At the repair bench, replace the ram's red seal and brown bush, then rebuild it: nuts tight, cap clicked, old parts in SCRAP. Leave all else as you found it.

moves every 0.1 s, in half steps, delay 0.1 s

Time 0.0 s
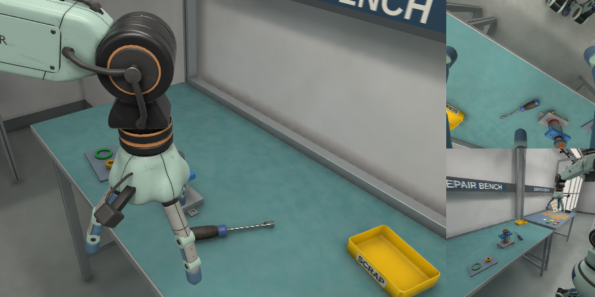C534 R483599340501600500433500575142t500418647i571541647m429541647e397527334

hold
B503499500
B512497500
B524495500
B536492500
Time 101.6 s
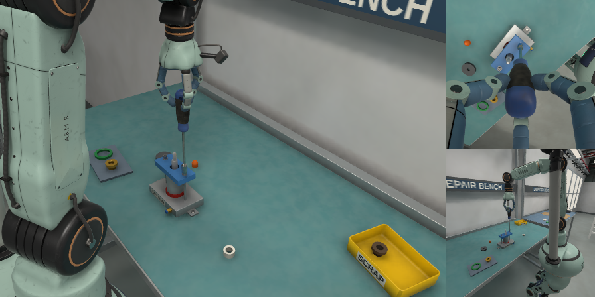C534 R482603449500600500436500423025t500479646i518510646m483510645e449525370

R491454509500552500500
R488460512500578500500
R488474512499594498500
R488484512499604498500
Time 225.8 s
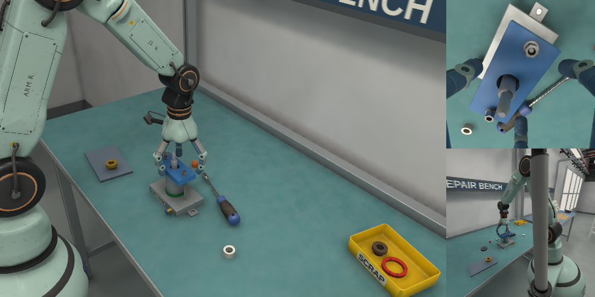C534 R479655460499600500579501562093t500446647i547527646m454527647e432533419

R500424500
R496422502
R491432504
R478454513
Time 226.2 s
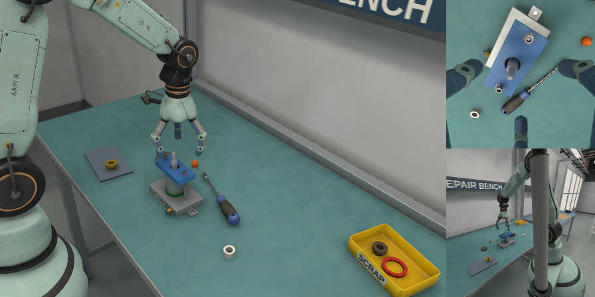C534 R479641460499600500579501562093t500446647i547527646m454527647e425529413

R455482522
R434506533
R420524542
R413536545502498499500
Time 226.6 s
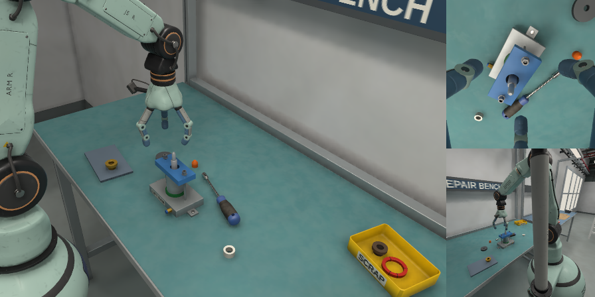C534 R469636465499600500579501562093t500446647i547527646m454527647e420528411

R411542546
R411542546
R409542547502500499500
R415542544
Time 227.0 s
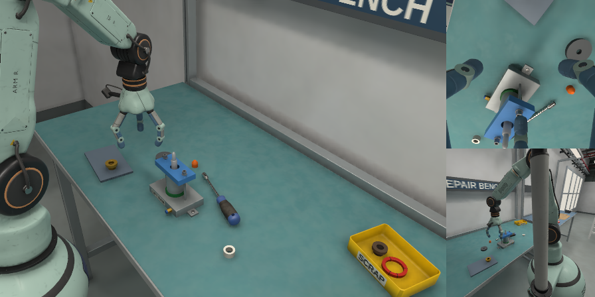C534 R448646476500600500578500562093t500446647i547527646m454527647e419528414

R418542543
R429542537501498502500
R437546531
R450546525
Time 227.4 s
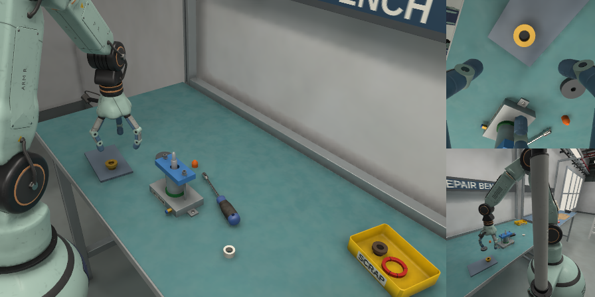C534 R431655484501600500578500563093t500446647i547527646m454527647e418530423

R462546519503500501500
R478544513
R487540506
R493528504
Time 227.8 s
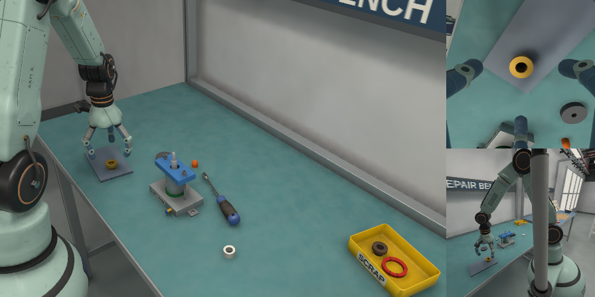C534 R424664488500600500578499563093t500446647i547527646m454527647e418534432

R498512501
hold
hold
hold
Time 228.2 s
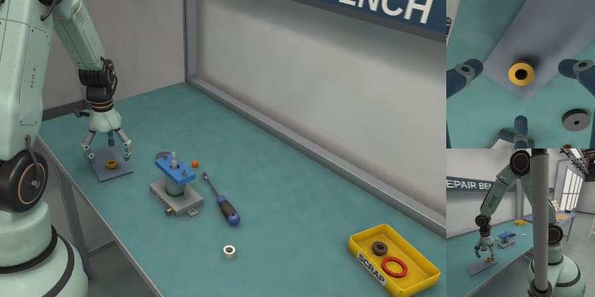C534 R424667488500600501578499563093t500446647i547527646m454527647e418536435

R499514503t500511500i490494500m510494500
R499528503
R499532503t500511500i490494500m510494500
R500530500t500512500i490494500m510494500
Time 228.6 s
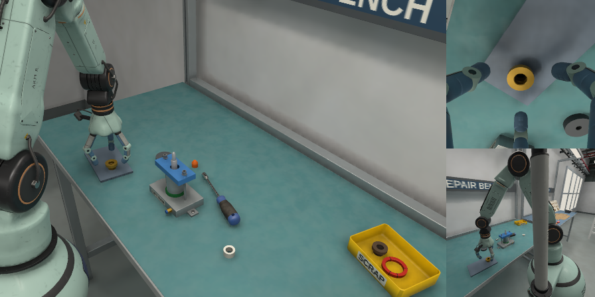C534 R423671489500600501578499563074t500455647i539523646m462523647e418537437

R500526500t500504499i495497499m505497499
R500520500t500512497i485491496m515491496
R500510500t500503499i497498499m503498499
Rt500512497i488493496m513492496
